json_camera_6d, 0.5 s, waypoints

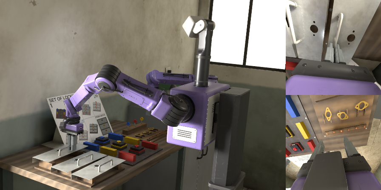R 53 103 2171, -6 98 19, 52 -13 84, 66. L -339 251 1758, -6 98 19, -86 -14 49, 8. Base. Camera 667, 6 -98 -19
{"right": {"position": [0.053, 0.103, 2.171], "rotation": [-0.852, -0.146, 0.504, 0.521, -0.132, 0.843], "gripper": 0.066}, "left": {"position": [-0.339, 0.251, 1.758], "rotation": [-0.506, 0.137, -0.851, -0.861, -0.144, 0.489], "gripper": 0.008}, "base": [0.000, 0.000, 0.000]}

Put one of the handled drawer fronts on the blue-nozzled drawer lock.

{"right": {"position": [0.054, 0.103, 2.171], "rotation": [-0.851, -0.147, 0.503, 0.521, -0.132, 0.843], "gripper": 0.066}, "left": {"position": [-0.276, 0.158, 1.838], "rotation": [-0.512, 0.136, -0.848, -0.857, -0.147, 0.494], "gripper": 0.000}, "base": [0.000, 0.000, 0.000]}
